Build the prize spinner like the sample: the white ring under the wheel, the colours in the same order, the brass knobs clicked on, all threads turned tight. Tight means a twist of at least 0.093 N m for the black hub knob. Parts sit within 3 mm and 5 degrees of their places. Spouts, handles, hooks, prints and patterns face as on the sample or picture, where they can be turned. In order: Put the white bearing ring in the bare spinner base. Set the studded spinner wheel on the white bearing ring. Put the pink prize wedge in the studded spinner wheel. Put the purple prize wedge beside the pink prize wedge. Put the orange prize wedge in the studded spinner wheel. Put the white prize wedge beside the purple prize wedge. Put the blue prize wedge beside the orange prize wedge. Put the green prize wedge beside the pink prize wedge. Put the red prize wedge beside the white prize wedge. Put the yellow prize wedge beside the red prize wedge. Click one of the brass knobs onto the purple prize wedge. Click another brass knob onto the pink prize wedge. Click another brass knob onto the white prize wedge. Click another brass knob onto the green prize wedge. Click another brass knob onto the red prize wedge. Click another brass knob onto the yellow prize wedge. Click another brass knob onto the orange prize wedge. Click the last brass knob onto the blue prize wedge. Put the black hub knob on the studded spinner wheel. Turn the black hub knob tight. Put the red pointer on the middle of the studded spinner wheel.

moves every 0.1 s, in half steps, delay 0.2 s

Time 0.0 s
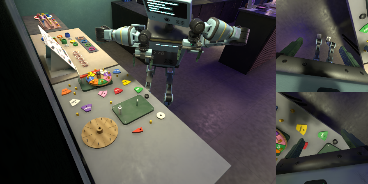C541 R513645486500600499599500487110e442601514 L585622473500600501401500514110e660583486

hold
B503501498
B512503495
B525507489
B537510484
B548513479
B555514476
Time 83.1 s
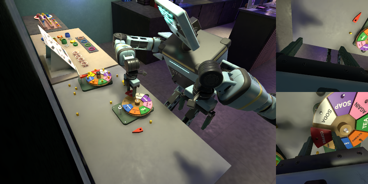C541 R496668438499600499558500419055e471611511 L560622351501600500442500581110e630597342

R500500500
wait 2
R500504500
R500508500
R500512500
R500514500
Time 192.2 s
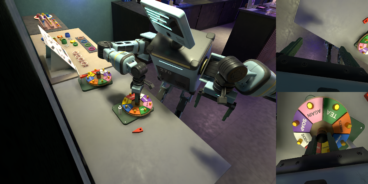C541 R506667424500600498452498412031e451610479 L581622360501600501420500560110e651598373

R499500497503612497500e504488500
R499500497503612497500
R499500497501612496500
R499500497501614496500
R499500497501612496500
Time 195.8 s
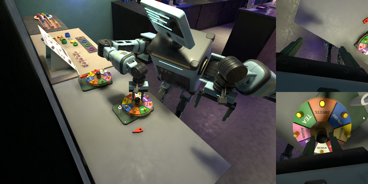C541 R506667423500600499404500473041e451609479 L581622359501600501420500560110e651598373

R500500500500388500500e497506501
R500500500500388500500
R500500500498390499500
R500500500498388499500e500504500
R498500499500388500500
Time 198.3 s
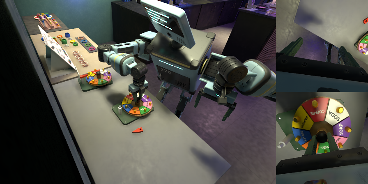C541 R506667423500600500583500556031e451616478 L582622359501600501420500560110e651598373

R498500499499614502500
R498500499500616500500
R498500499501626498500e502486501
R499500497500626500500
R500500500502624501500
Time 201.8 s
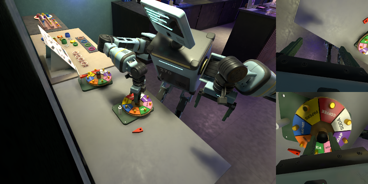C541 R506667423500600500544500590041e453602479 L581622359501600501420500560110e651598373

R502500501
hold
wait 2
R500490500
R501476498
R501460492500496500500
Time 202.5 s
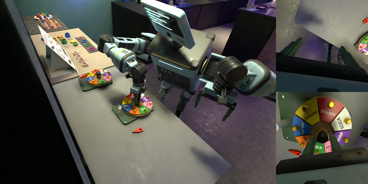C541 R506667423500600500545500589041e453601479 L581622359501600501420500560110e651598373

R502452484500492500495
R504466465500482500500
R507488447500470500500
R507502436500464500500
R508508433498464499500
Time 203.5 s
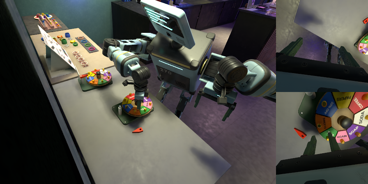C541 R509661400500600501502499600036e466604463 L581622360501600501420500560110e651598373

R507544436498466499500
R506552438497468501500
R508552445499470502500
R505540459500478500500
R503526474498486499500
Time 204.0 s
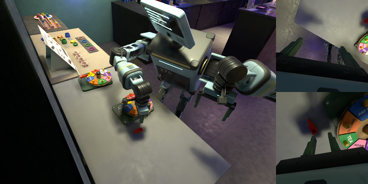C541 R510672383500600500471500596036e478613452 L581622359501600501420500560110e651598373

R500512487
hold
hold
hold
R500506500
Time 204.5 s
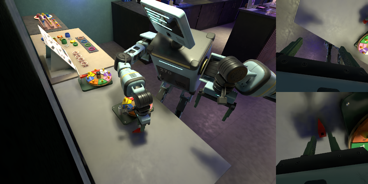C541 R511677378500600500462500593036e481616450 L581622359501600501420500560110e651598373

R500514500499498502500
R499524502
R499528502
R498526499
R500520500500500500476
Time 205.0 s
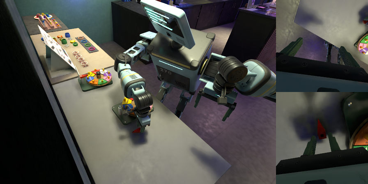C541 R511681378499600499462500592036e481618450 L581622359501600501420500560110e651598373

R500510500
R500504500
hold
R500502500
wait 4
R497490501
R494478504500498500500
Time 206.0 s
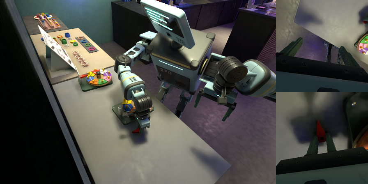C541 R511684378499600499462500592023e481620449 L581622359501600501420500560110e651598373

R491472507500488500500
R492478510500476500500
R493482508501468498500
R491486507503464499500
R489488507502462501500
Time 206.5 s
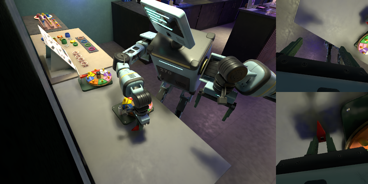C541 R509678380500600499448500585023e478617451 L581622359501600501420500560110e651598373

R490490509500462500500
R490490509500462500500e488488510
R488490510500462500500
R488490510500462500500
R488490510500462500500
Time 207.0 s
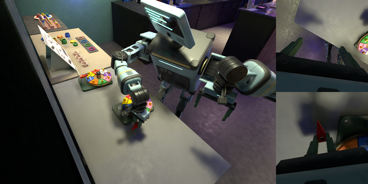C541 R506675383500600500421500561023e475614453 L581622360501600501420500560110e651598373

R488488510500462500500
R488490510500462500500
R488490510500462500500
R488490510500462500500
R489488511500462500500
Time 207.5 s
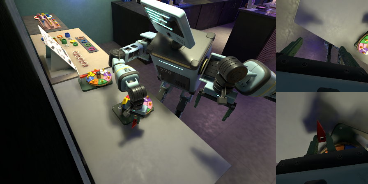C541 R503672385499600500404500529023e472613456 L581622359501600501420500560110e651598373

R488490510500462500500
R488490510501462498500
R488490510501462498500
R488490510500462500500
R488490510500462500500
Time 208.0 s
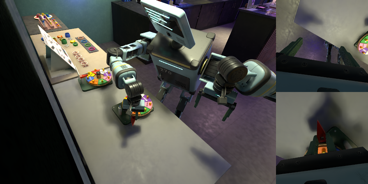C541 R500670388500600500400500494023e468613459 L581622359501600501420500560110e651598373

R488490510502462501500
R488490510500462500500
R488490510500462500500
R487490512500462500500
R489490511500462500500
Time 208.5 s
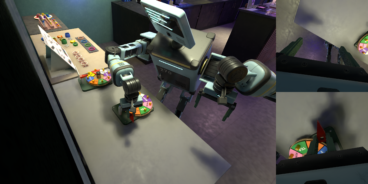C541 R496667391500600500409500459023e465612462 L581622359501600501420500560110e651598373

R488488510500460500500
R488488510500460500500
R488490510500462500500
R488490510500462500500
R488490510501462498500e493488508
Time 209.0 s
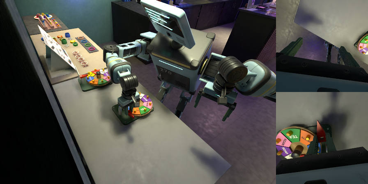C541 R493664394500600500430499429023e462611465 L581622359501600501420500560110e651598373

R488490510501462498500e493490508
R488490510500462500500
R489492511500462500500
R490492509500462500500
R488494508500462500500
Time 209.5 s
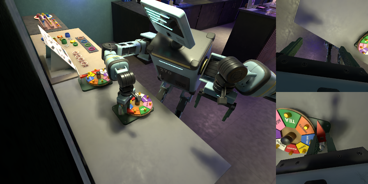C541 R490661397500600500459500409023e459610468 L581622359501600501420500560110e651598373

R490494509500462500500
R490494509500462500500
R488492508500462500500
R485492511500462500500
R484494513500462500500
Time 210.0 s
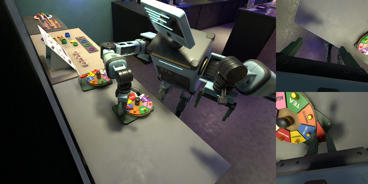C541 R487659399500600500494500400023e457610471 L581622359501600501420500560110e651598373

R484496513500462500500
R487498512500462500500
R489500511500462500500
R488500508500460500500
R488502508500462500500
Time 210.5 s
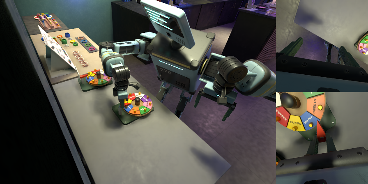C541 R483658403500600500530500405023e454611474 L581622359501600501420500560110e651598373

R490506509500464500500
R490510509502468501500
R490510509502478501500
R493508506500488500500
hold
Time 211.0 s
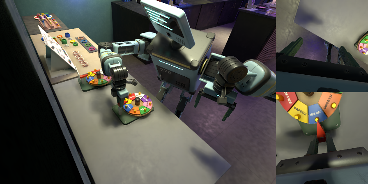C541 R480660405500600500557500418023e452612477 L581622359501600501420500560110e651598373

hold
hold
R501504498
R501510498e500500500
R500514500
R500514500
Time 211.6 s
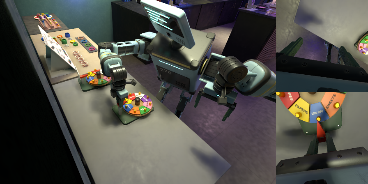C541 R480662405500600500559500419023e452613477 L581622359501600501420500560110e651598373

R500514500
R500516500501500498500
R500514500
hold
hold
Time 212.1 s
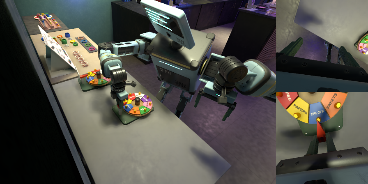C541 R480664405500600500559500419023e452614477 L581622360501600501420500560110e651598373

hold
R501514498
R501522498
R500526500
R500526500
R500526500
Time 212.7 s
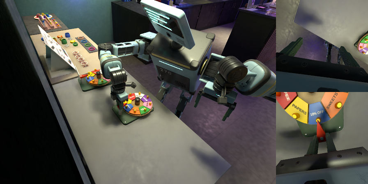C541 R480666405500600500559500419023e452615477 L582622360501600501420500560110e651598373

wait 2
R500514500
R500506500500500500511
R500504500
R501502498
hold
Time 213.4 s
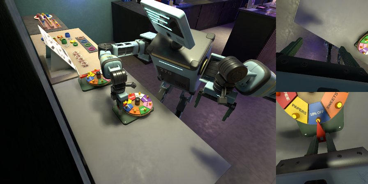C541 R480666405500600500559500419032e452615477 L581623359501600501420500560110e651598373

R500496500
R500488500
R502474501
R509452505
R520434514500500500540
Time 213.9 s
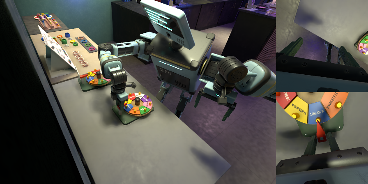C541 R480664405500600500559500419034e452614477 L581622359501600501420500560110e651598373

R540434530500500500540e501462509
R560440546502500501540e500462513
R570446552503500499540e504464508
R573450555503500499528e504470506
R572450553e507466505
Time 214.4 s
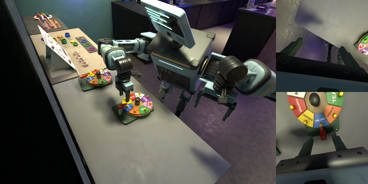C541 R490648413500600500559500419069e452604479 L581622360501600501420500560110e651598373

R572452553
R567456550
R559462543
R542472531
R525484518
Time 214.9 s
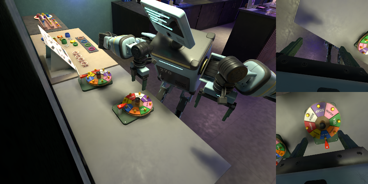C541 R509636427500600500559500419090e455596479 L581622359501600501420500560110e651598373

R512492509
hold
hold
hold
hold
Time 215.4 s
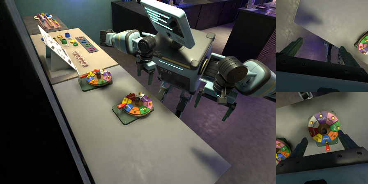C541 R514632430500600500559500419090e456594479 L581622359501600501420500560110e651598373

R500500500
hold
hold
hold
hold
